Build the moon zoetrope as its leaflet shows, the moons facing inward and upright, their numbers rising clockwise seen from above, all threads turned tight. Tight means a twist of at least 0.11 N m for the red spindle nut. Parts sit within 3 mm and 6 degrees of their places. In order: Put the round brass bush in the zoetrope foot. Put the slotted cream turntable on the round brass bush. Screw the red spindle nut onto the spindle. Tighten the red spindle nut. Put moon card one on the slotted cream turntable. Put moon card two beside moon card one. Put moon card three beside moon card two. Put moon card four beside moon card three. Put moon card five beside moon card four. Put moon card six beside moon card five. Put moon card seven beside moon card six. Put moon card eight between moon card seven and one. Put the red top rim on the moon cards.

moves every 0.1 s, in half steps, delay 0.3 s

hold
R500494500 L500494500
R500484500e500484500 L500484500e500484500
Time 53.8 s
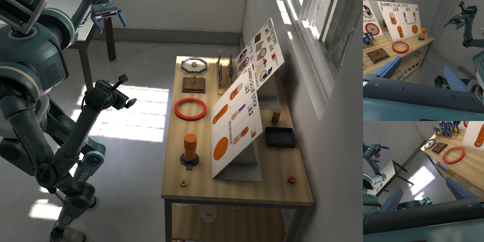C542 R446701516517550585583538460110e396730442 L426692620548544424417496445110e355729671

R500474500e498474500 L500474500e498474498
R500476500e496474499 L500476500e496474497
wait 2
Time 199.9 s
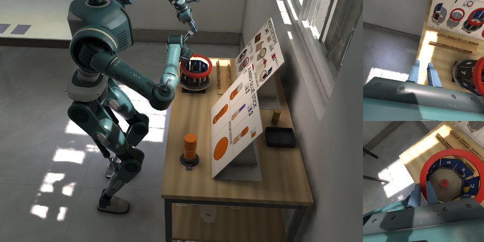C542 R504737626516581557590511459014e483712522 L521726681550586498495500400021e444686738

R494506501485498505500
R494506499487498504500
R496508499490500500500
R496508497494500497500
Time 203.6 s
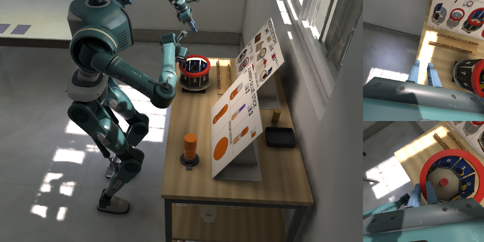C542 R502739626526582551591497458015e484711524 L521726681550586498495500400021e444686738

R503500509477500506500
R506500501485500505500
R509500494493500505500
R508498487501500504500
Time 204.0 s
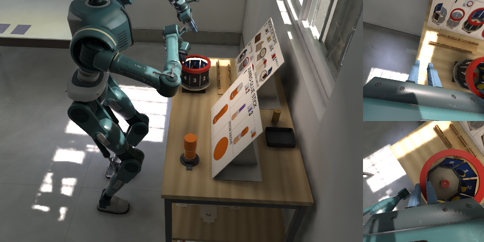C542 R503739630522591536591494458015e489706535 L521726681550586498495500400021e444686738

R504496487507502505500
R498496487513502508500
R496494489515500507500
R493498493515500505500
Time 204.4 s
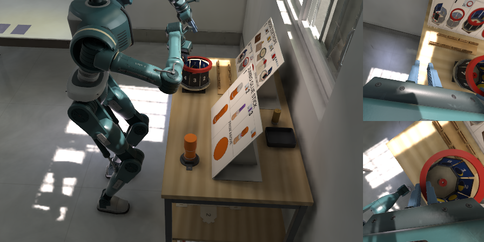C542 R505739628519593532591496458015e490704538 L521726681550586498495500400021e444686738

R490500498514500502500
R491504503512500500500
R493504505511500498500
R495504505507500497500
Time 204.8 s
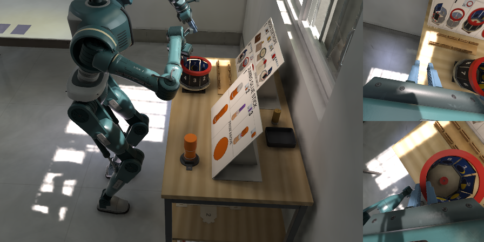C542 R503739626515590542591505458015e488707531 L521726681550586498495500400021e444686738

R499506506503500494500
R504510503497500493500
R506512501493500493500
R504512499491502492500
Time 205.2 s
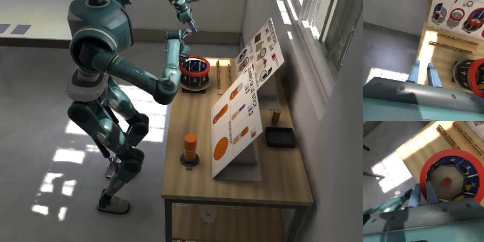C542 R502739627516586548591506458015e486710529 L521726681550586498495500400021e444686738

R500514498491500494500
R498508498494500497500
hold
hold
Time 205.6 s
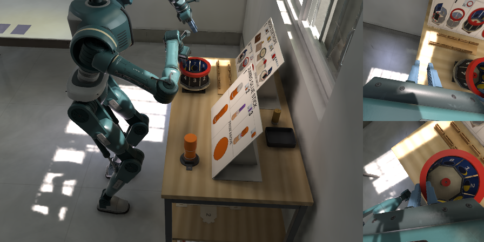C542 R503742627521588543591499458015e486710530 L521726681550586498495500400021e444686738

hold
R500504500
R500506500
R502506500500502500500
R502504502500504500500
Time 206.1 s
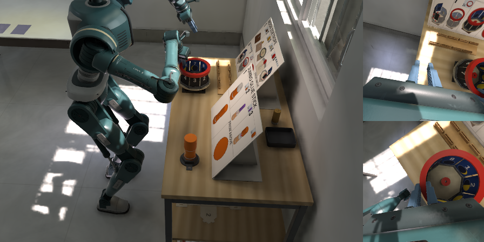C542 R503743627522588542591498458015e487710531 L521726681550586498495500400021e444686738

R502504502500504500500
R502502502500504500500
R502500502
R500498500
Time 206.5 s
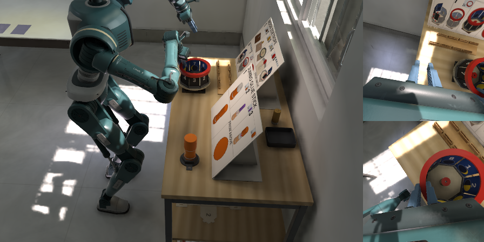C542 R503743628523588542590498456015e487710531 L521726681550586498495500400021e444686738

R500498500
hold
hold
R500500500500500500511
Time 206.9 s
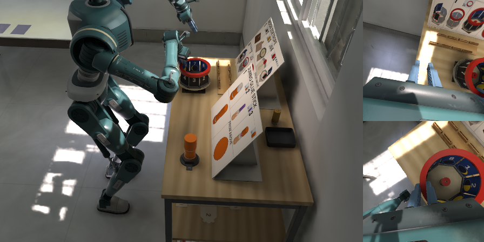C542 R503743628523588541589498455015e487710531 L521726681550586498495500400021e444686738

hold
hold
hold
R500498500500500500508
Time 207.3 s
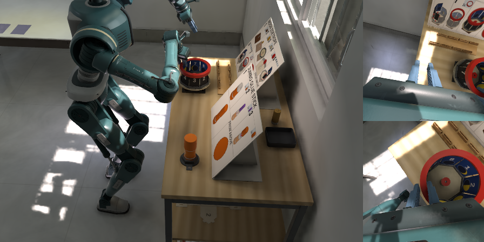C542 R503743628523588541589498455024e487710531 L521726681550586498495500400021e444686738

R498476498
R499446494
R495430469
R489432435
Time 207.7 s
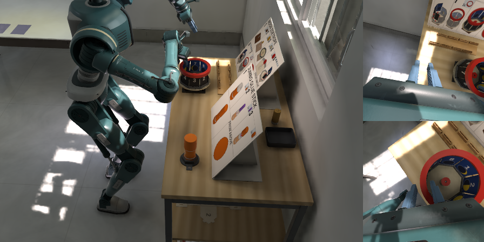C542 R503743628523588541589498455034e487710531 L521726681550586498495500400021e444686738

R488446408
R486458396
R484466394
R484470396
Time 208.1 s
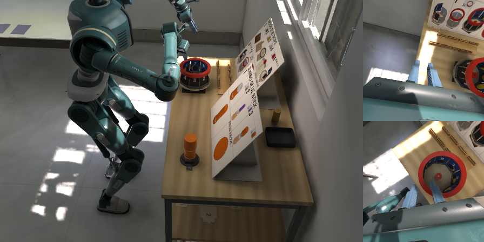C542 R502729618523588541589498455034e488704526 L521726681550586498495500400021e444686738

R487476410
R490480431
R493488460
hold
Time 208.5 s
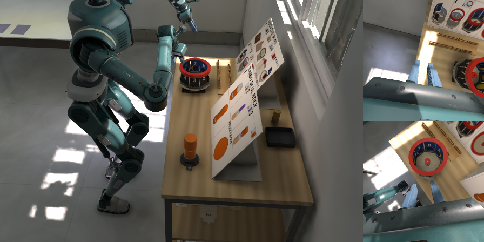C542 R498721596523588541589498455034e479700506 L521726681550586498495500400021e444686738

R500502498
hold
hold
hold
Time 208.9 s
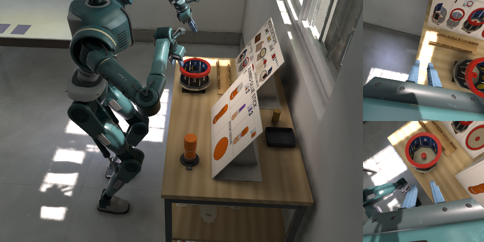C542 R497719589523588541589498455034e472698497 L521726681550586498495500400021e444686738

hold
hold
hold
hold
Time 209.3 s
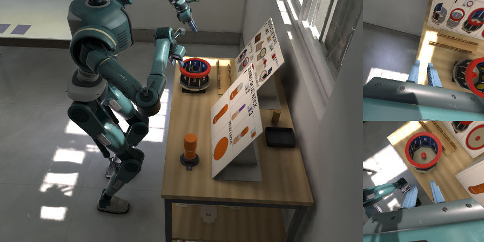C542 R497719589523588541589498455034e472698497 L521726681550586498495500400021e444686738

hold
hold
hold
hold
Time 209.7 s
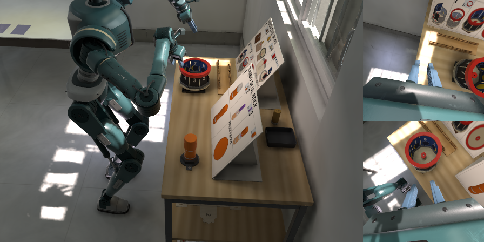C542 R497719589523588541589498455034e472698497 L521726681550586498495500400021e444686738

done
